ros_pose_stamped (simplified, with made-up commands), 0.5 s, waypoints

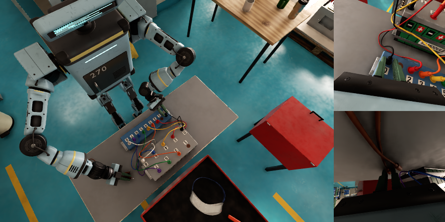R 566 -270 16, 55 44 -70, -63 77 -1, 12. L 397 148 72, 73 14 -67, 18 -98 0, 19. Base. Camera 735 -132 1149, -29 26 -92, 63 77 2
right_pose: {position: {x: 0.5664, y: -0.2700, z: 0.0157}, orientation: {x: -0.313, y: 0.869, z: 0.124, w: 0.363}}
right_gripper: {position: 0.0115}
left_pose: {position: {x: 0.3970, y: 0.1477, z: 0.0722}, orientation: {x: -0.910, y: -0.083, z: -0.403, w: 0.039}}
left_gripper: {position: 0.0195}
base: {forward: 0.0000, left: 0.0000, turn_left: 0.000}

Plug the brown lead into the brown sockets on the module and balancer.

right_pose: {position: {x: 0.5648, y: -0.2723, z: 0.0975}, orientation: {x: -0.318, y: 0.870, z: 0.122, w: 0.357}}
right_gripper: {position: 0.0003}
left_pose: {position: {x: 0.3811, y: 0.1356, z: 0.1092}, orientation: {x: -0.911, y: -0.071, z: -0.404, w: 0.034}}
base: {forward: 0.0001, left: 0.0000, turn_left: 0.000}
